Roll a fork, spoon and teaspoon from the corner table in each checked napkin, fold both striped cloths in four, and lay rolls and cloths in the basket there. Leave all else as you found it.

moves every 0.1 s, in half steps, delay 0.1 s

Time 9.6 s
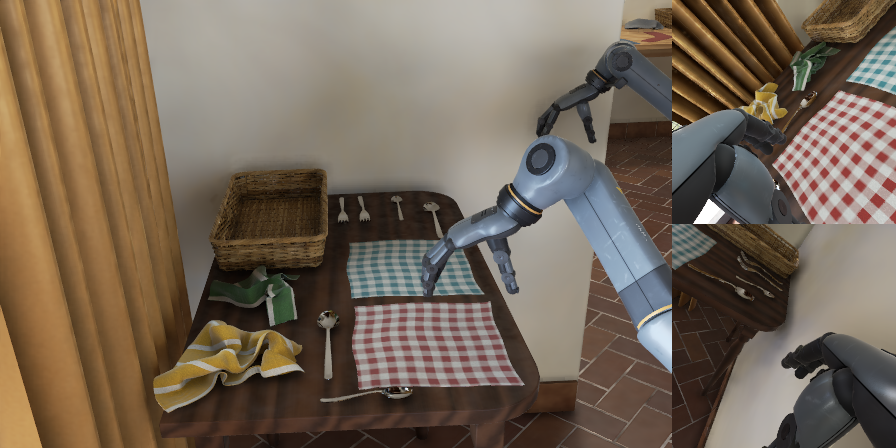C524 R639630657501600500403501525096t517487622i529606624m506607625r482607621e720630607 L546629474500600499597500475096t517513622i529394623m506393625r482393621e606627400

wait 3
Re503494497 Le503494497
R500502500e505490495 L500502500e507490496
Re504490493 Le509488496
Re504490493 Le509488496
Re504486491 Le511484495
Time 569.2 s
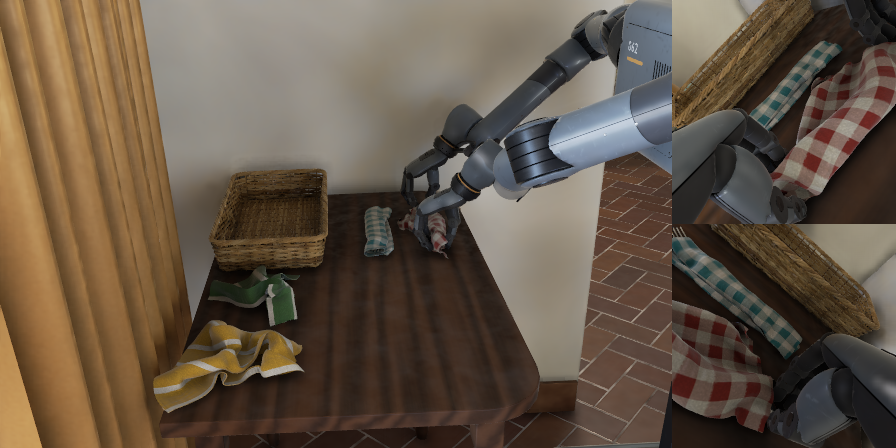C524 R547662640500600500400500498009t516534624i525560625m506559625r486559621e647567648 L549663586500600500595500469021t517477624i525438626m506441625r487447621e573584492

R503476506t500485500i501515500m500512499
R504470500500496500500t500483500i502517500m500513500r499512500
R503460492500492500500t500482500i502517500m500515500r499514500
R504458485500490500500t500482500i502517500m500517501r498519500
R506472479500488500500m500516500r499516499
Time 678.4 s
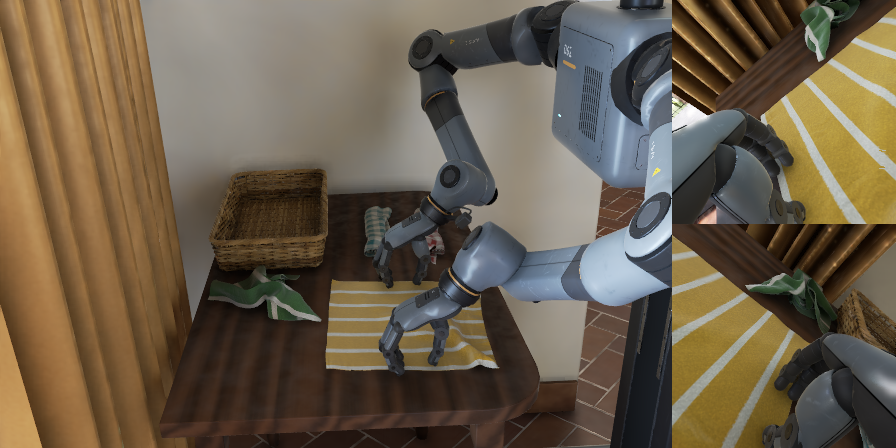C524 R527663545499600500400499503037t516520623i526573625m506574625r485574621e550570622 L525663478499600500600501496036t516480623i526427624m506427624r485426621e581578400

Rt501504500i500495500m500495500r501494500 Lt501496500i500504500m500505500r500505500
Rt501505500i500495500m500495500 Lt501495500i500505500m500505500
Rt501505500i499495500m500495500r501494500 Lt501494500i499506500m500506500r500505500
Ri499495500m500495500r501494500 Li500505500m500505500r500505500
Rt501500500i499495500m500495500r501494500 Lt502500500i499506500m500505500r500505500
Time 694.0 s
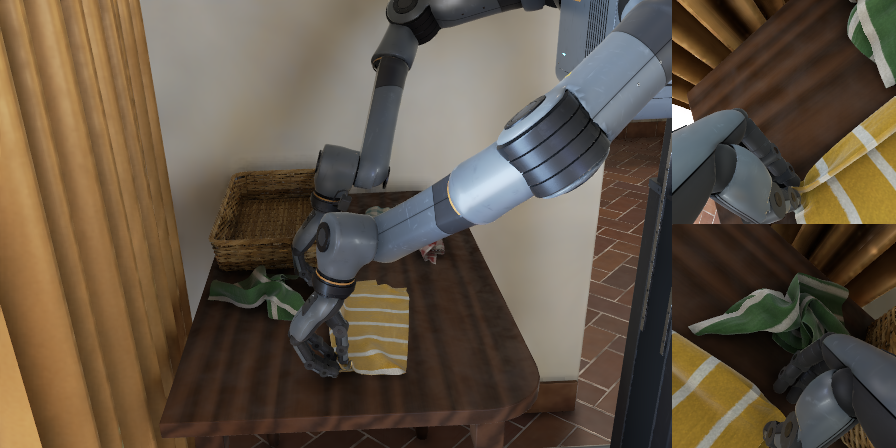C524 R490660545537593500407537498030t516524623i526570625m506569625r485570621e537546600 L493662477537593500593463502000t516468623i523454623m506454624r487452621e555560424

R499472508
R499476506500496500500
R502484502498492500500
R504488500496482504500
R508488497493474507500
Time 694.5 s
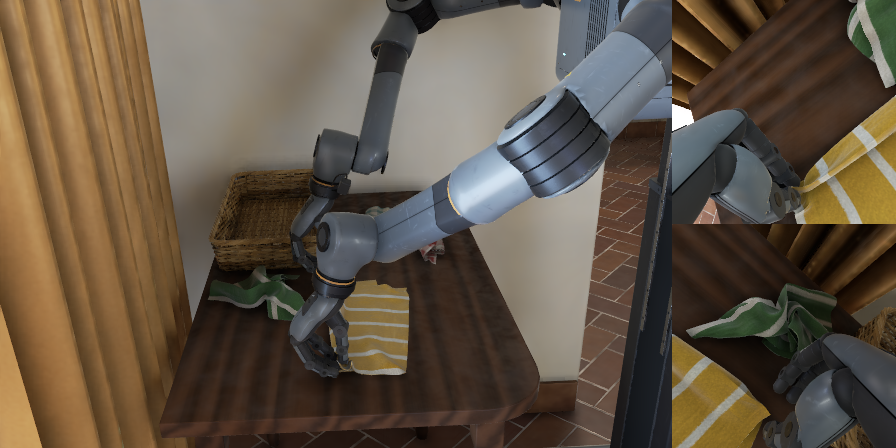C524 R490654547536593501407536493030t516524623i526570625m506569625r485570621e538541604 L493662477537593500593463502000t516468623i523454623m506454624r487452621e555560424

R514488496493472507500e506486519
R520490496493472507500e506488517
R523492493493470507500e513492525
R527494493491470507500e513494525
R527494493491472507500
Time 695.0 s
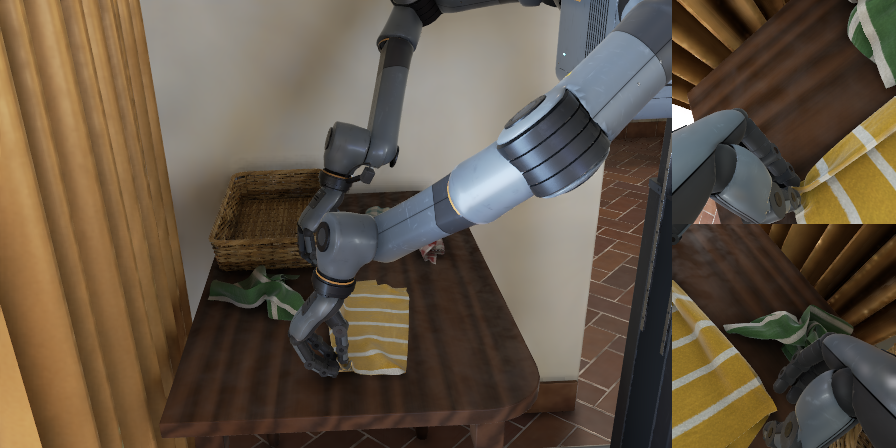C524 R494651546529596503410528466030t516524623i526570625m506569625r485570621e540539610 L493662477537593500593463502000t516468623i523454623m506454624r487452621e555560424

R529492491493472507500
R531494490493470509500
R531494492491470509500
R533496492491470507500
R531498490493472507500
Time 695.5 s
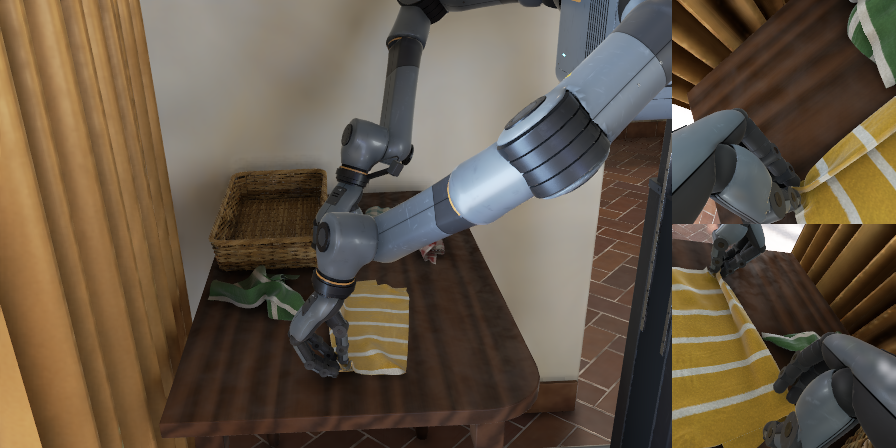C524 R502649543520598503422517440030t516524623i526570625m506569625r485570621e544539616 L493662477537593500593463502000t516468623i523454623m506454624r487452621e555560424

R531500490493472507500
R529498491493470507500
R525498491493470505500
R523502493494470505500
R521504494496470504500
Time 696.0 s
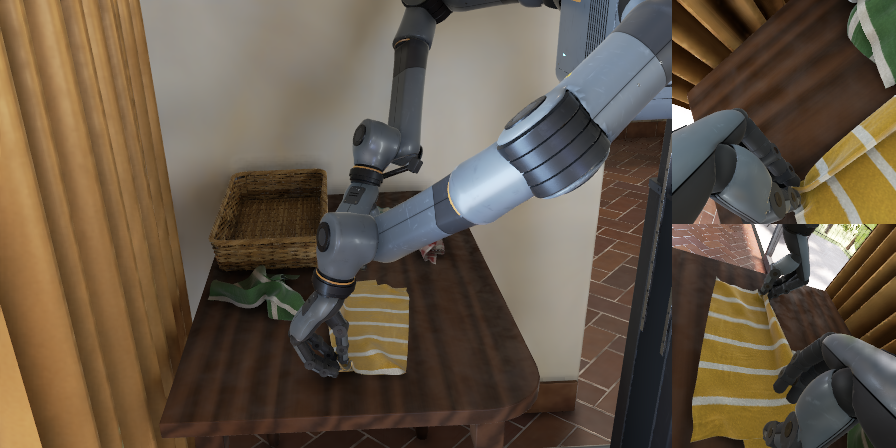C524 R510649541513599501441508419030t516524623i526570625m506569625r485570621e547539620 L493662477537593500593463502000t516468623i523454623m506454624r487452621e555560424

R523504491496470504500
R523506491498470504500
R523510491498470504500
R521510490497470506500
R523512489497470506500
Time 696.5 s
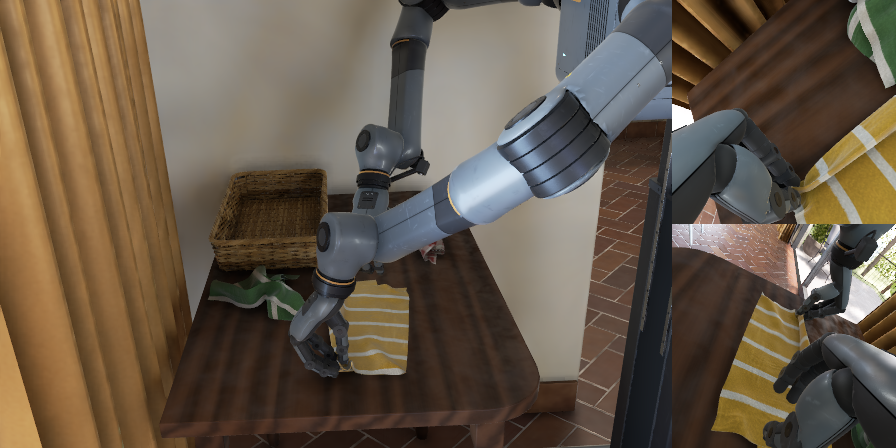C524 R516651538507600501469503405030t516524623i526570625m506569625r485570621e544538617 L493662477537593500593463502000t516468623i523454623m506454624r487452621e555560424

R523516489498470504500
R521516490498470504500
R521516490496468504500
R521518492496468504500
R523518489498470504500
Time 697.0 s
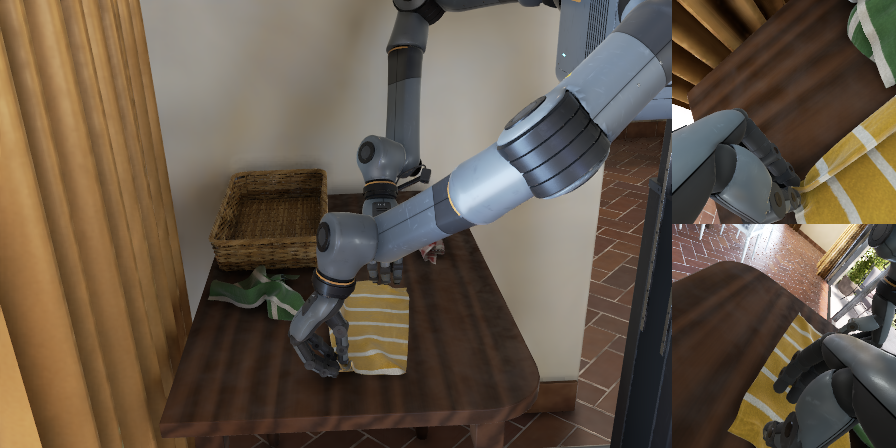C524 R522655535503600500496500400030t516524623i526570625m506569625r485570621e542539613 L493662477537593500593463502000t516468623i523454623m506454624r487452621e555560424

R521518490498472504500
R513512494498484502500
hold
R500498500500500500500
hold
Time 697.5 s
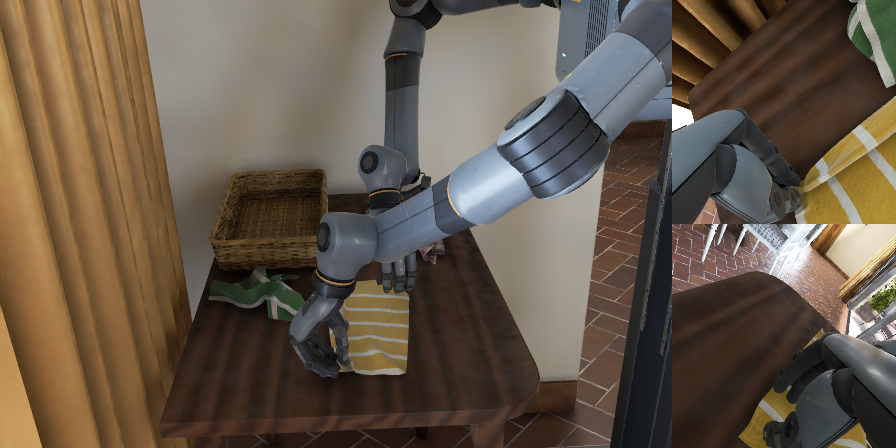C524 R525658534500600499512499401030t516524623i526570625m506569625r485570621e540541609 L493662477537593500593463502000t516468623i523454623m506454624r487452621e555560424

hold
hold
R502510498
R506518497
R506520499
R504518500
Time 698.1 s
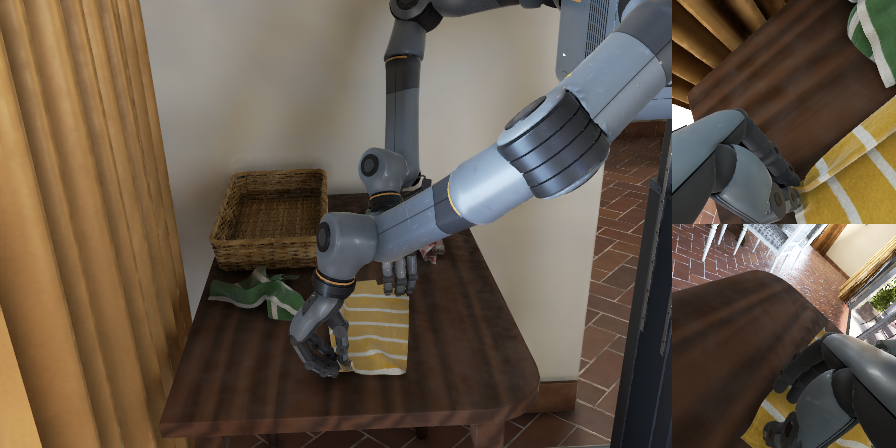C524 R526660533500600499512499401030t516524623i526570625m506569625r485570621e540543608 L493662477537593500593463502000t516468623i523454623m506454624r487452621e555560424

R504514498
R502512500
R500510500
R500508500
R500510500
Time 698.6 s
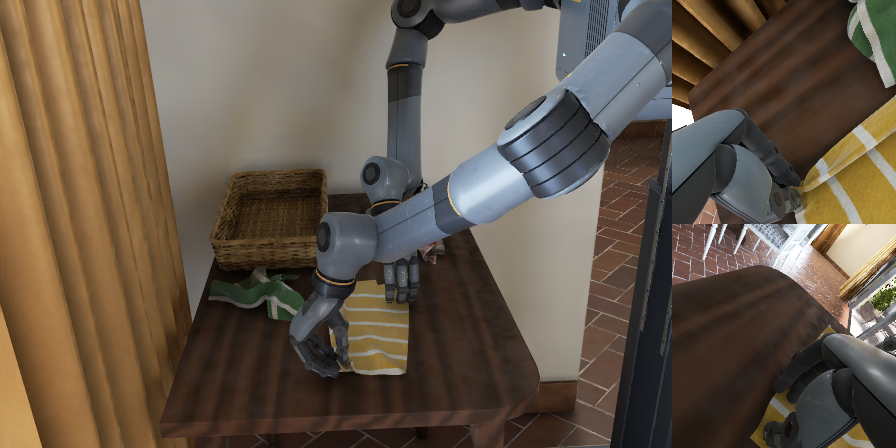C524 R526663533500600499512499401030t517523623i526570625m506569625r485570621e540546608 L493662477537593500593463502000t516468623i523454623m506454624r487452621e555560424

R500512502
R500512502t501501501m500501500
hold
Rt501502500
Rm500501500
Rt500504500i500496500m500498500r500497500
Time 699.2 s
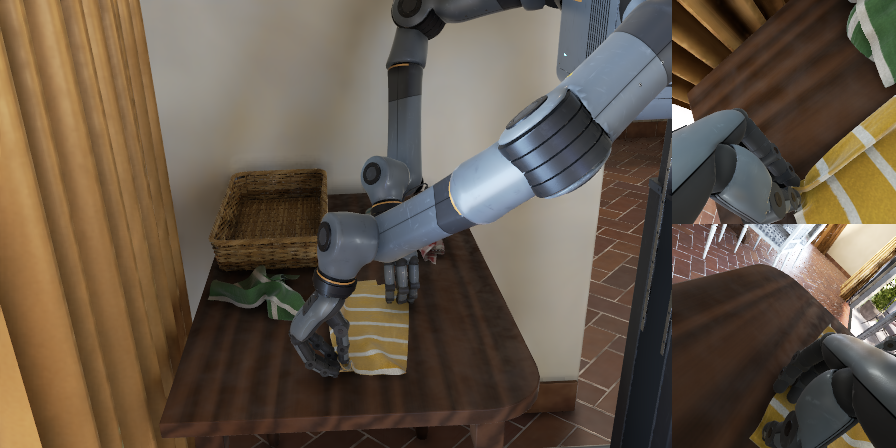C524 R526663533500600500512500401030t517523624i526570625m506569624r485570621e540546607 L493662477537593500593463502000t516468623i523454623m506454624r487452621e555560424

R500512500t500505500i499494499m500496500r500495500
R500512498t500501500i499493499m500496500r500495500
R502512496i499494500m500495500r500495500
R502512496m500496500r500495500
R500512496t500502500i500496500m500496500r500495500
R500512496i499494500m500495500r500495500
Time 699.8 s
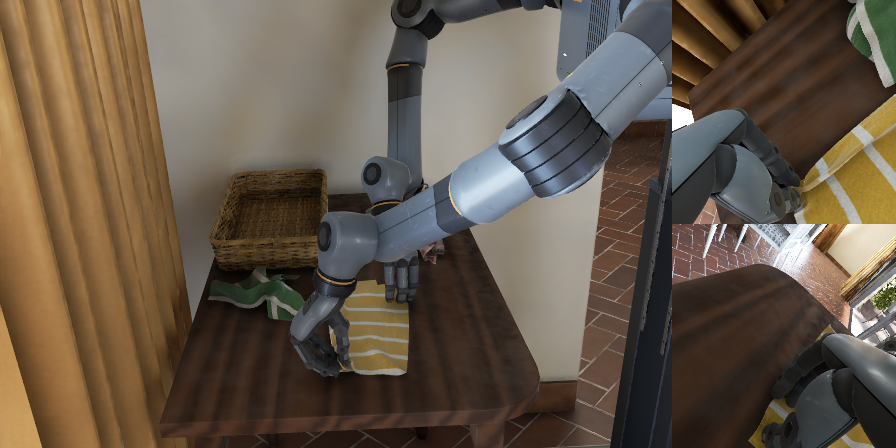C524 R526663532500600500512500401025t517521624i525561625m506563624r486562621e540546606 L493662477537593500593463502000t516468623i523454623m506454624r487452621e555560424

Rt500503500r500495500
R500512498i499494500m500495500r500495500
R500512498i499494499m500495500r500495500
R500512498i499494499m500495500r500495500
Ri500495499m500495500r500494500
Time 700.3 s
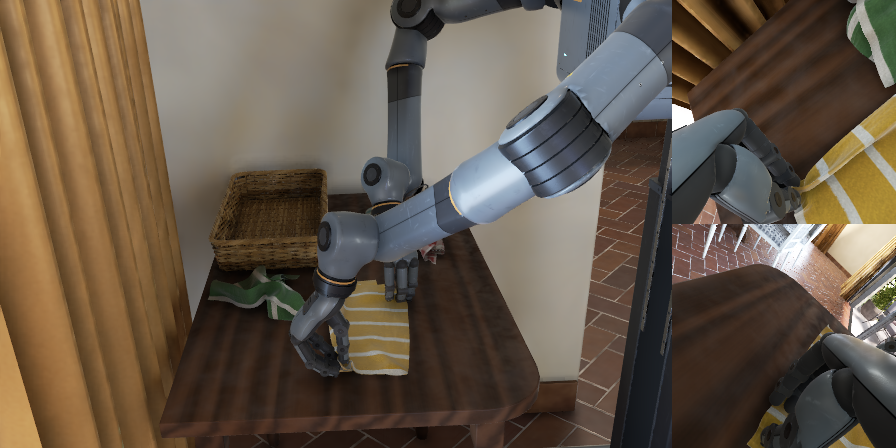C524 R526663531500600500512500401019t517519624i524553625m506556624r487554621e540546606 L493662477537593500593463502000t516468623i523454623m506454624r487452621e555560424

Ri500496499m500495500r501494500
R500512500m500495500
Rt500508499i500499500m500497500
R500510500t501516498i500498500m500499499
R500508500t501523495i499494497m500498498
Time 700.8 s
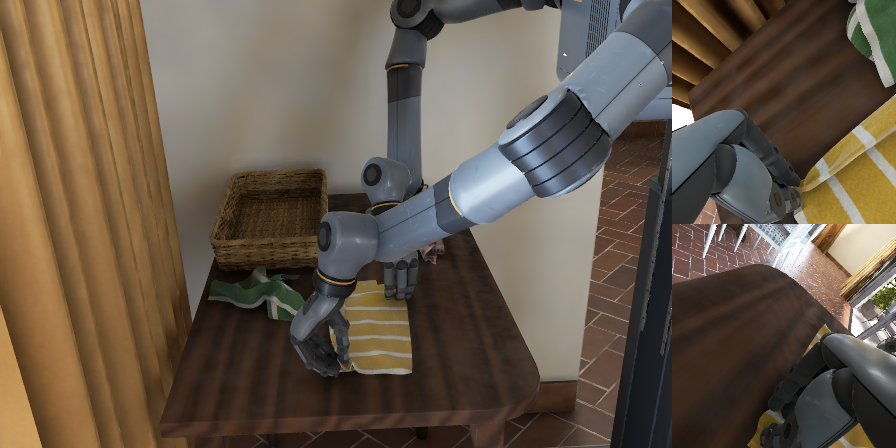C524 R526663531500600500512500401013t517519624i524548624m506549624r487547621e540546606 L493662477537593500593463502000t516468623i523454623m506454624r487452621e555560424

R502506500t502526494i499490496m500496498
R502504500t502518495i499492497
R500500502m500496498
R500498502t502516495i499491496m500494498
hold
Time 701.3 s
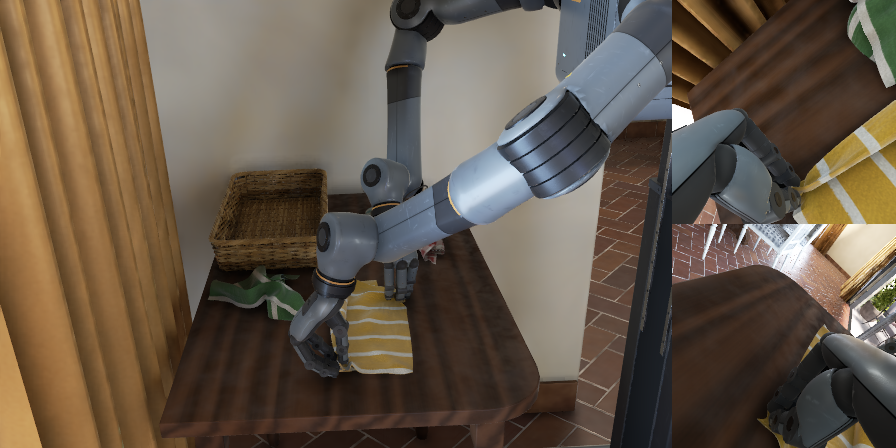C524 R526664531500600499512499401000t516535622i523544623m506548624r487547621e540546606 L493662477537593500593463502000t516468623i523454623m506454624r487452621e555560424

Rt503516495m500493498
hold
Rt503517494
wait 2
R500494500
R498488500
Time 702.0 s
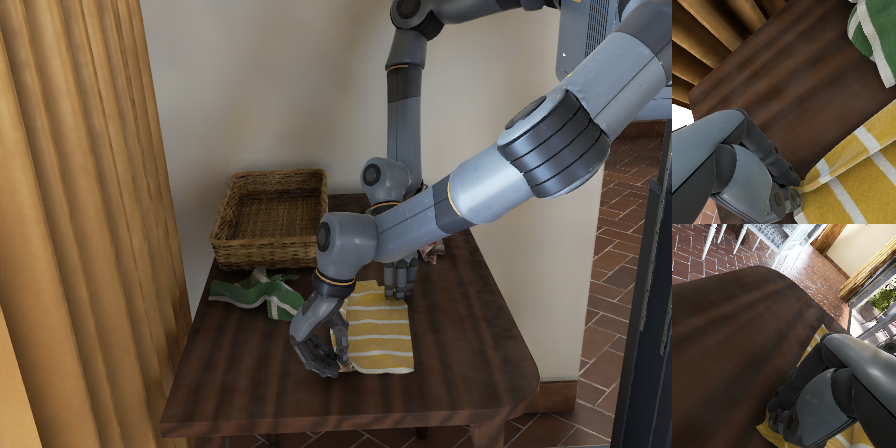C524 R526663531500600499512499401000t516535623i523544623m506547625r487547621e540546607 L493662477537593500593463502000t516468623i523454623m506454624r487452621e555560424

R496484502
R496484502
R494484503
R494484505
R494484505
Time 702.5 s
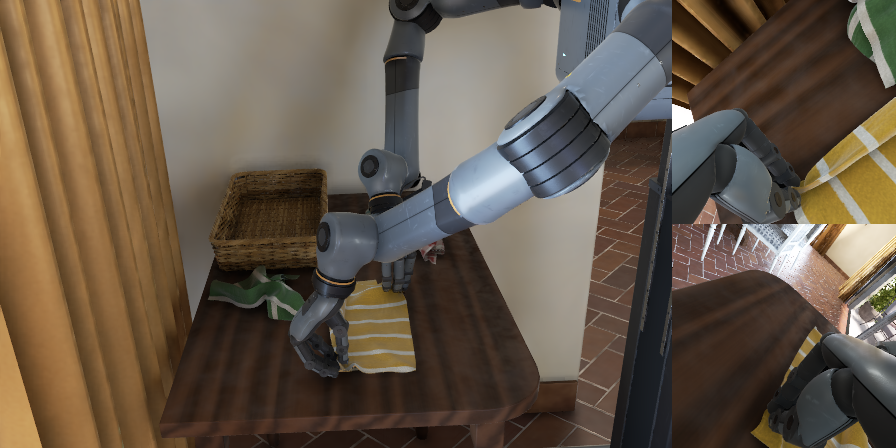C524 R525659532500600499512499401000t516535623i523544623m506547625r487547621e539543607 L493662477537593500593463502000t516468623i523454623m506454624r487452621e555560424

R492484503500498500500
R490484503
R491482505
R489482507
R487484508502498500500
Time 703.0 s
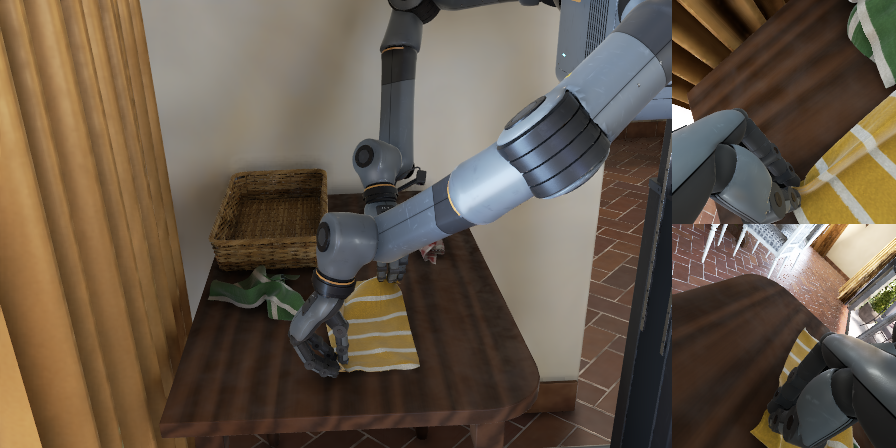C524 R523654533500600499512499401000t516535623i523544623m506547625r487547621e539538607 L493662477537593500593463502000t516468623i523454623m506454624r487452621e555560424

R485484508
R485482508500498500500
R483482510
R483482510500498500500
R481482510
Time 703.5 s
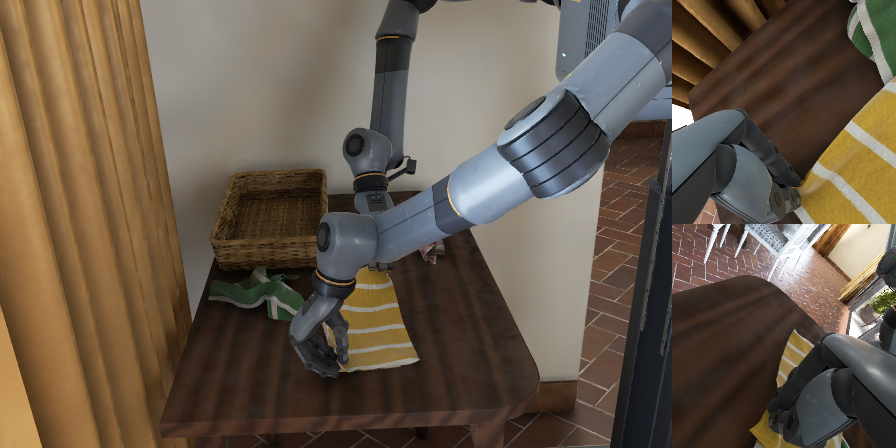C524 R518650535500600499514499401000t516535623i523544623m506547625r487547621e538532607 L493662477537593500593463502000t516468623i523454623m506454624r487452621e555560424

R479482510
R477482513502498500500
R479484512
R489490507
hold
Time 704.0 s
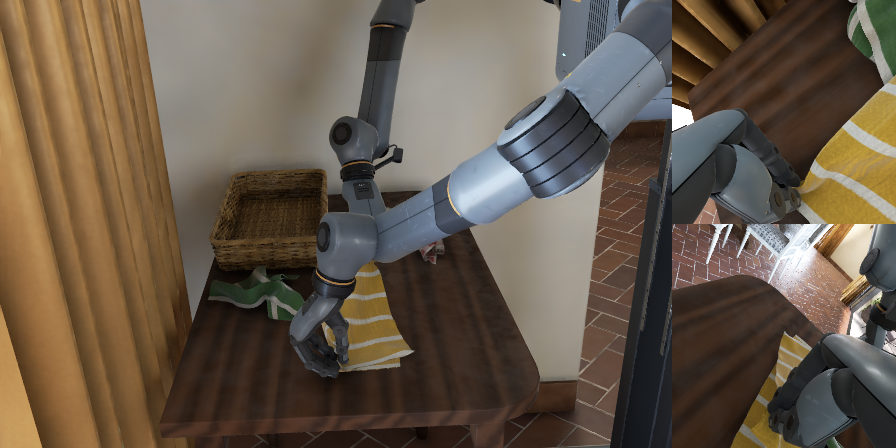C524 R513645538500600500515500401000t516535623i523544623m506547625r487547621e537527605 L493662477537593500593463502000t516468623i523454623m506454624r487452621e555560424

R500500500
hold
Lm500504498
Lt502487496i500502499m500497499r500495501
L498500500t501499499i501488502m500490500r499487501
L496500500t501507500i502478501m500479501r498480500
L496500500t501510501i502480501
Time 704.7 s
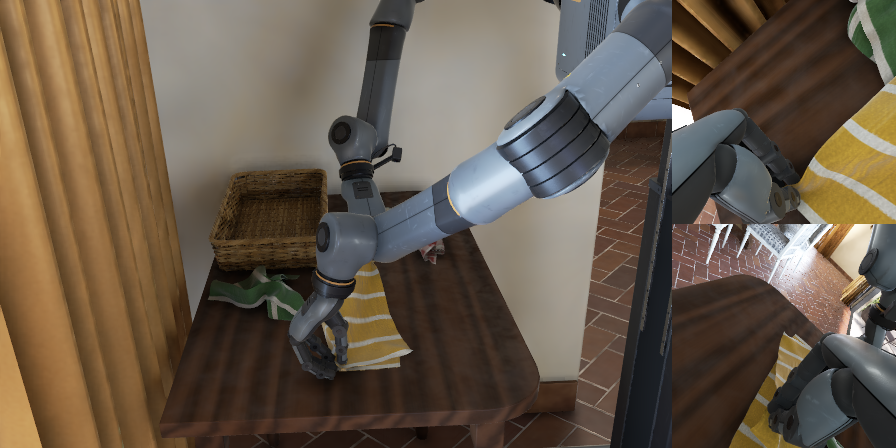C524 R513645539500600500515500401000t516535623i523544623m506547625r487547621e537527605 L493662477537593500593463502002t517466622i524448625m506447624r487444622e555560424

Lt500509501i501486500m500487501r499490499
L498502500
Lt500501500i501494500
Lm500498500
Li501494500m500498500
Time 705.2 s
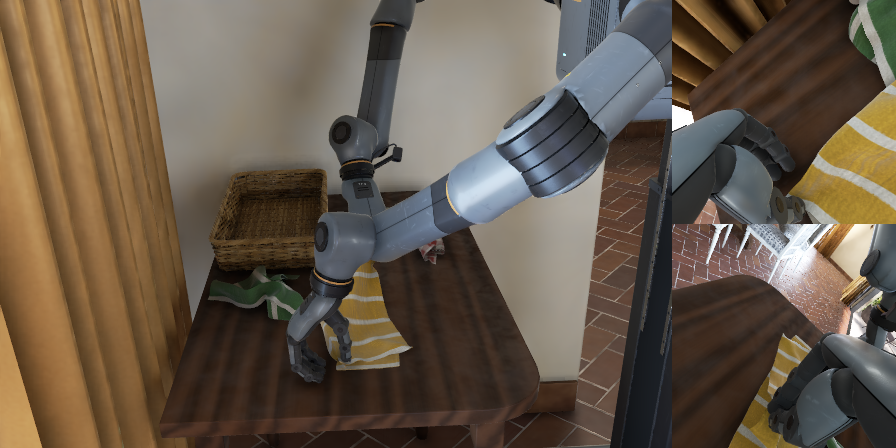C524 R513645539500600500515500401000t516535623i523544623m506547625r487547621e537527605 L492662477537593500593463502027t517476624i525433624m506432625r485430621e554560425

Lm500498500
Li501494501m500498500
Lm500498500
hold
Li500495502m500498501
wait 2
L497492494i501494501m500499500
R498504500 L497480488
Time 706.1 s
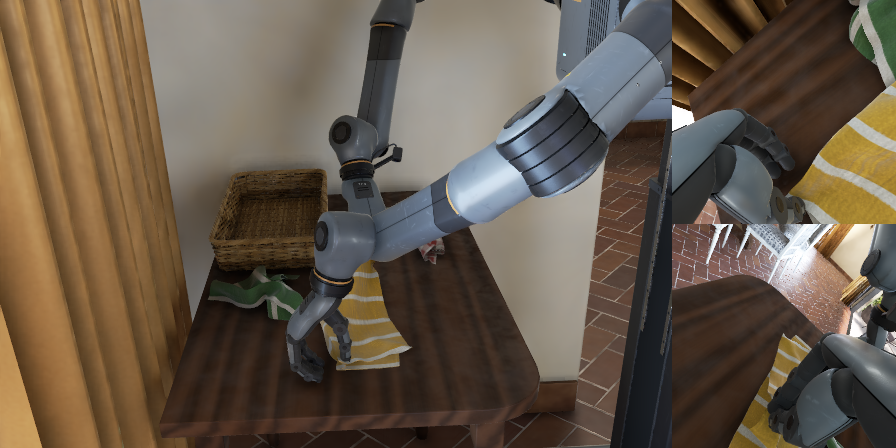C524 R513645539500600500515500401000t516535623i523544623m506547625r487547621e537527605 L492661477537593500593463502030t517476624i526431625m506429625r485430621e554560425

L495474489i500499500m500501500
R502502498500498502500 L499474492i500503500
R502502498 L499476494502504500500i500504499
R502504500 L500480498502508502500m500501500
R500504500 L504484500505516506500
